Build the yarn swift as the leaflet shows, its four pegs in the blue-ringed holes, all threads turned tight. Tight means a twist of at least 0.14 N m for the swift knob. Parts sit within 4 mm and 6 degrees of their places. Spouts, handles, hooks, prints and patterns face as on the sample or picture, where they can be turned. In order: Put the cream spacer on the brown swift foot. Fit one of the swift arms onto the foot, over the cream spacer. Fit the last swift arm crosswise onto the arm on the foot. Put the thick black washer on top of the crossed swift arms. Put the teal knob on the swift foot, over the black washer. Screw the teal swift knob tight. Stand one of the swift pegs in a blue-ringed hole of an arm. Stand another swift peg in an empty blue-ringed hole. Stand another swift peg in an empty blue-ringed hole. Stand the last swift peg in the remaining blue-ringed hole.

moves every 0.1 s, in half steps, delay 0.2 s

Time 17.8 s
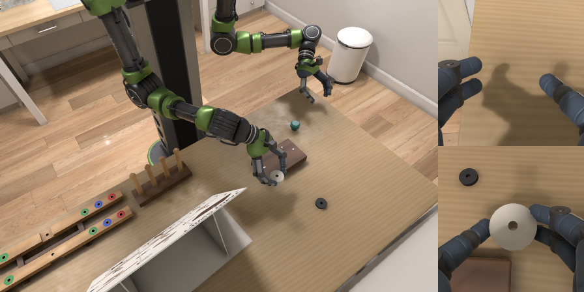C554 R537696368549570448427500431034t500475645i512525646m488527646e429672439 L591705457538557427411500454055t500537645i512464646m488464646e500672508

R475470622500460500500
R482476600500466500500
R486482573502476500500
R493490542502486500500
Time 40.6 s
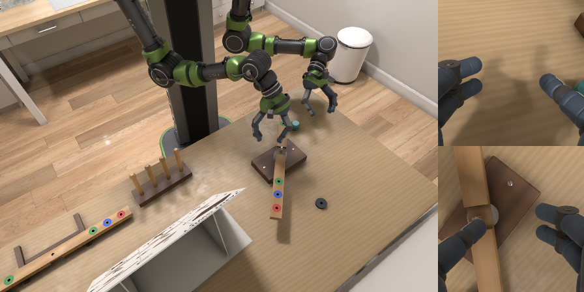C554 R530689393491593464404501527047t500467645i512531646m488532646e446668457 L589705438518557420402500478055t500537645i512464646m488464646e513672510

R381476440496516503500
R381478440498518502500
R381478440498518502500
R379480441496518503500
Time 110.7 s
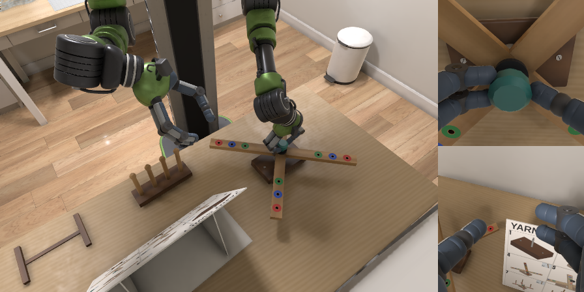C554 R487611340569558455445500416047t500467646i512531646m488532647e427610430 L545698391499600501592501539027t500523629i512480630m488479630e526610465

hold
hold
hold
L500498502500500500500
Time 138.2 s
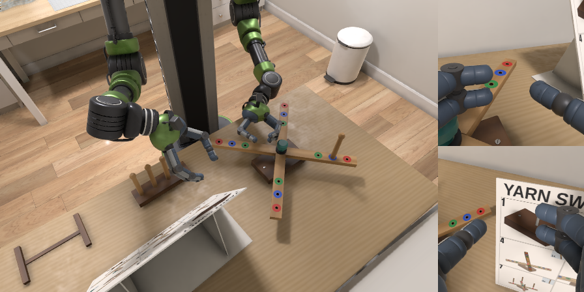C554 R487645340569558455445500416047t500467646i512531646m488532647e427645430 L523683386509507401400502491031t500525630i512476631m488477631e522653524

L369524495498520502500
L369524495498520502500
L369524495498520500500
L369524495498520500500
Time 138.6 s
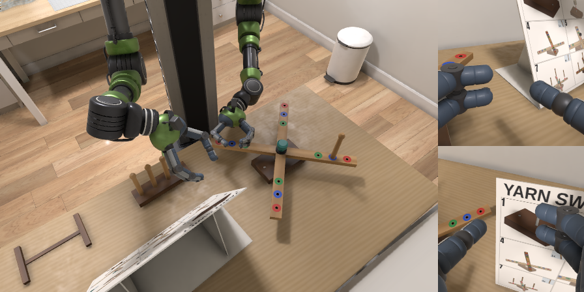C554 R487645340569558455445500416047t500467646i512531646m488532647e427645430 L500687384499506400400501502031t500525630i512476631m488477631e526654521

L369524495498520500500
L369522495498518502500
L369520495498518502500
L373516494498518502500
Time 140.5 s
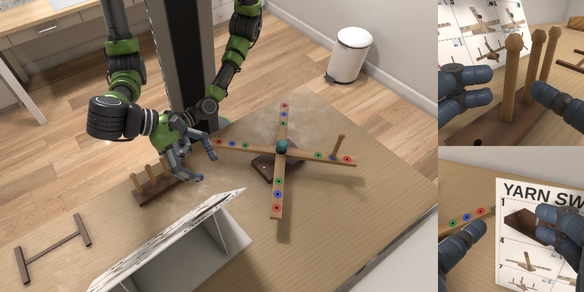C554 R486645340569557455445500416047t500467646i512531646m488532647e427645430 L453695383476504403403500524031t500525630i512476631m488477631e521655501

L498502486
L496506472
L493506459
L491506457t500499499i500501499
L492506461t500496498i500503499m500503499
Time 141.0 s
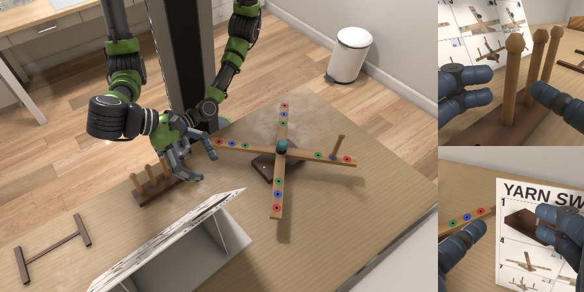C554 R486645340569557455445500416047t500467646i512531646m488532647e427645430 L452696379476504403403500524031t500525630i512476631m488477631e519654497

L493506469t500497500i500503500m500502500
L497502480t500496499i500503499m500503499
Lt500500501i500500501m500501500
Li500500501
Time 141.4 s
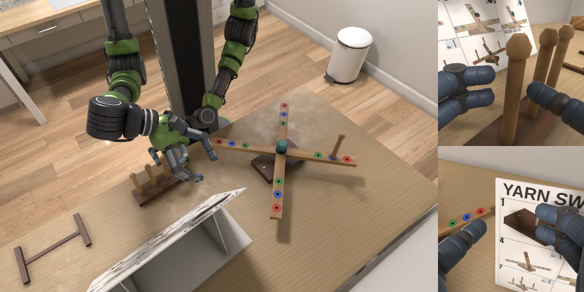C554 R486645340569557455445500416047t500467646i512531646m488532647e427645430 L451697373476504403403500524025t500522629i512479630m488479631e516653490

L500498502t500497500i500504500m500504500
Lt500495500i500505500m500505500
Lt500495500i500505500m500505500
Lt500495500i500505500m500505500
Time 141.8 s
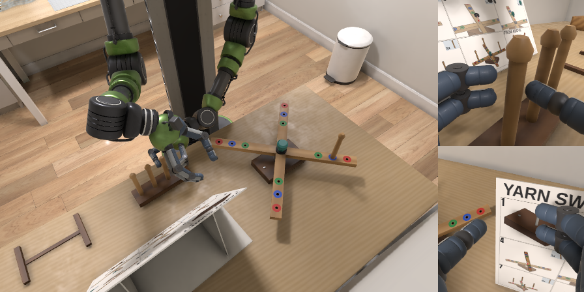C554 R486645340569557455445500416047t500467646i512531646m488532647e427645430 L451697372476504403403500524022t500520629i512481631m488481631e516653490

Lt500495500i500505500m500505500
Lt500495500i500505500m500505500
Lt500499500i500501500m500501500
Lt500496497i500503498m500503498
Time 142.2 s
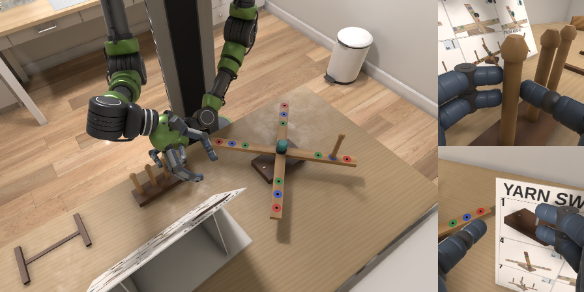C554 R486645340569557455445500416047t500467646i512531646m488532647e427645430 L451697372476504403403500524011t500514630i512487631m488487631e516653490

Lt500492494i500506496m500505496
Lt500490493i500508495m500508495
Li500507496m500507496
Lt500492496i500507497m500507497
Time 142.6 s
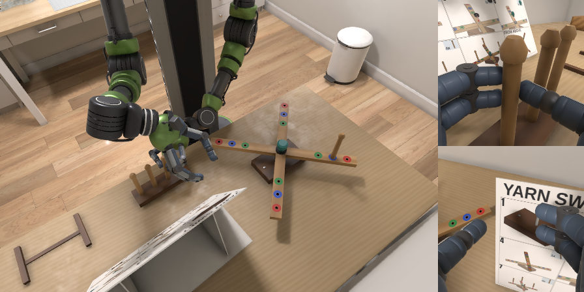C554 R486645340569557455445500416047t500467646i512531646m488532647e427645430 L451697372476504403403500524008t500513628i512488630m488488630e516653490

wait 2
L500484502
L500470502
L502454502
L510452500500498500500
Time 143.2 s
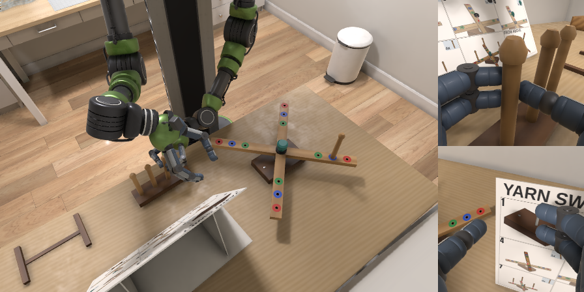C554 R486645340569557455445500416047t500467646i512531646m488532647e427645430 L451696372476504403403500524008t500512628i512488630m488488630e516653491

L538456494500492500500
L570464485500484500500
L600472478500476500500
L615474473498472500500
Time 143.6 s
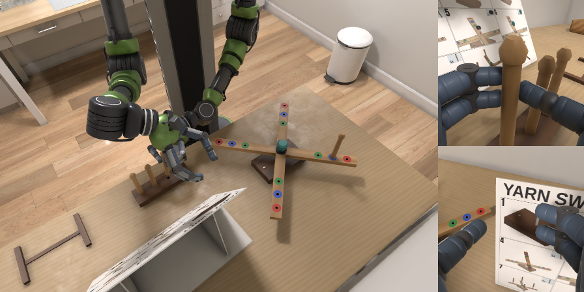C554 R486645340569557455445500416047t500467646i512531646m488532647e427645430 L454688371478504403403500522008t500512628i512488630m488488630e519654495

L623478472498470500500
L625476470498470500500
L627476469500470500500
L627474469500470500500
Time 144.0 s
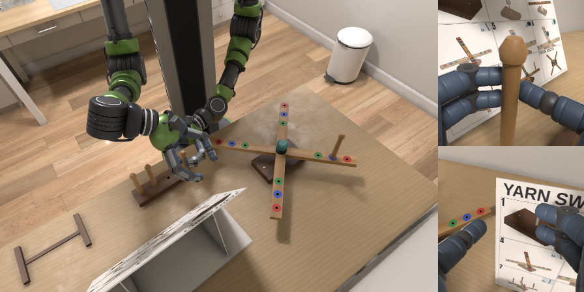C554 R486645340569557455445500416047t500467646i512531646m488532647e427645430 L473684366493504400400500507008t500512628i512488630m488488630e522655498

L627476469500470500500
L625476472500470500500
L625478472498470500500
L625480470498470500500
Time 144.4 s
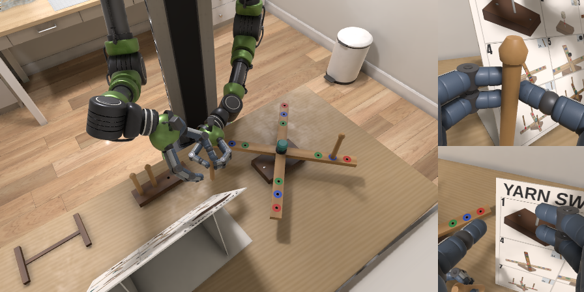C554 R486645340569557455445500416047t500467646i512531646m488532647e427645430 L495681360510504401400500490008t500512628i512488630m488488630e523655499

L627484469500468500500
L625486470500470500500
L621492470500470500500
L613496474500472500500
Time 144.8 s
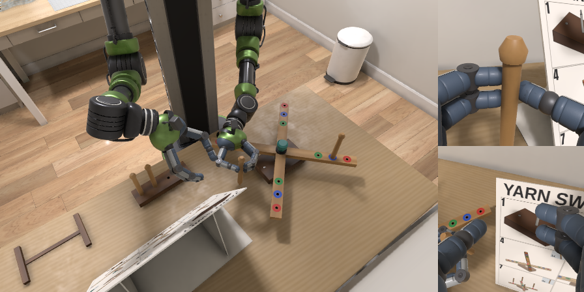C554 R487645340569557455445500416047t500467646i512531646m488532647e427645430 L516678355527504404404500473008t500512628i512488630m488488630e524655497

L592498477500478500500
L566500485500484500500
L537498492500490500500
hold
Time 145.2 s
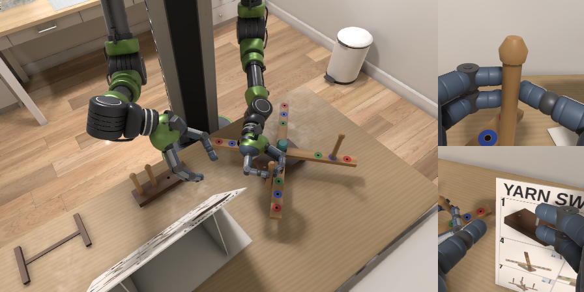C554 R487645340569558455445500416047t500467646i512531646m488532647e427645430 L534677350541504409409500459008t500512628i512488630m488488630e525654492

hold
hold
hold
hold
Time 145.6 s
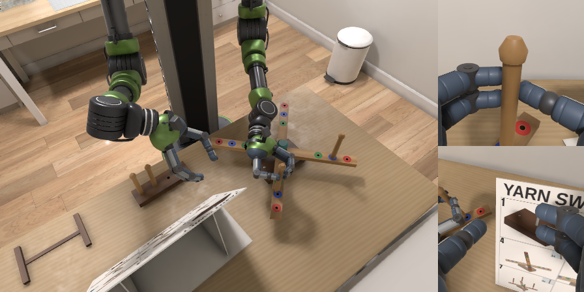C554 R487645340569557455445500416047t500467646i512531646m488532647e427645430 L538677349544504410410500456008t500512628i512488630m488488630e526654491

L502502500504500499500
L501504496506500499500
L503504493508500499500
L503504493508500499500
L503506495
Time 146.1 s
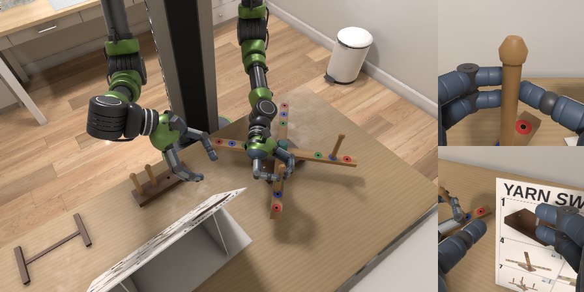C554 R487645340569558455445500416047t500467646i512531646m488532647e427645430 L538678348544506410410502456008t500512628i512488630m488488630e526654490

L503508495504500499500t500493497i500507496m500508496
L504510497
L504510497
L502512500
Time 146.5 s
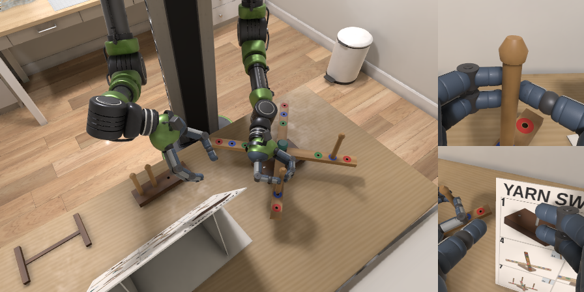C554 R487645340569558455445500416047t500467646i512531646m488532647e427645430 L539680347544508410410503456008t500513628i512488630m488488630e526653489

L500514502
L499510504
hold
hold
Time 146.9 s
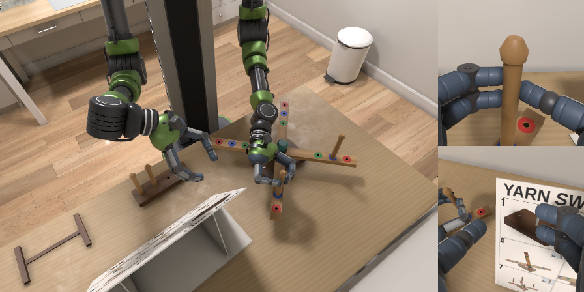C554 R487645340569557455445500416047t500467646i512531646m488532647e427645430 L539682347544508410410504456008t500513628i512488630m488488630e526653488

hold
hold
hold
L500502502
L500506502
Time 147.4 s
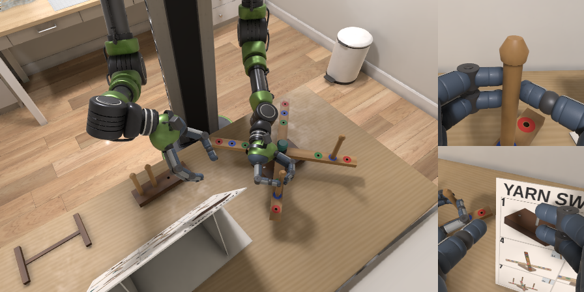C554 R487645340569557455445500416047t500467646i512531646m488532647e427645430 L539682347544508410410504456008t500513628i512488630m488488630e526653488

L500510502
L500512502
L500512502
L500514502
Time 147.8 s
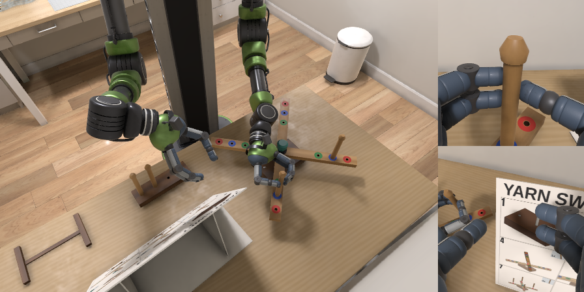C554 R487645340569557455445500416047t500467646i512531646m488532647e427645430 L539683347544508410410504456008t500513628i512488630m488488630e526653488

L500514502
L500512502
L500508502
L500506502
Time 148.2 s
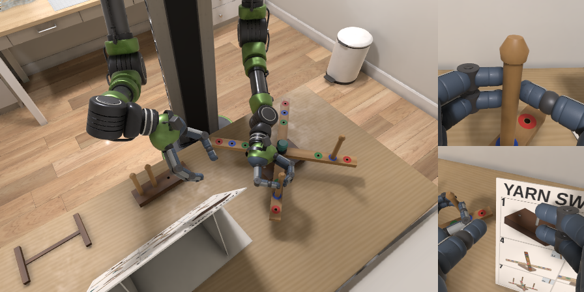C554 R486645340569557455445500416047t500467646i512531646m488532647e427645430 L539685347544508410410504456008t500513628i512488630m488488630e526653487

hold
hold
hold
hold
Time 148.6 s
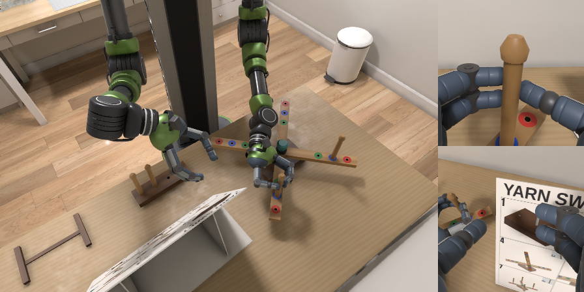C554 R486645340569557455445500416047t500467646i512531646m488532647e427645430 L539686347544508410410504456007t500513628i512488630m488488630e526653486

L501498504
L501494504
L501490504
L502488502t500494497i500505498m500505497
L502488502t500498499i500502499m500502499
L500492502498500500500t500503501i500497501m500498501
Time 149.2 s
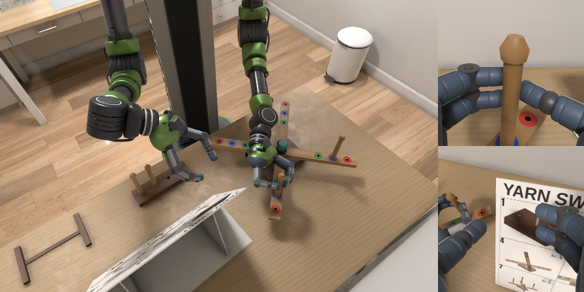C554 R487645340569558455445500416047t500467646i512531646m488532647e427645430 L539686347544509410410504456007t500513628i512489629m488488630e526653487

Lt500506502i500494502m500494502
Lt500506501i500494501m500494501
Lt500512501i500488501m500488501
Li500489501m500489501
